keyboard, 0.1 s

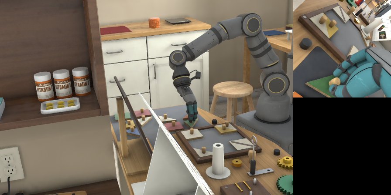R 125 540 1194, 0 100 0, 19 0 -98, 14, tips 13 26 104, 20 52 105, 5 51 105. Base. Camera 568, -2 35 93, 100 7 0

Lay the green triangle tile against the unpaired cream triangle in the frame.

> x6 index 0 -1 0 middle 0 -1 0
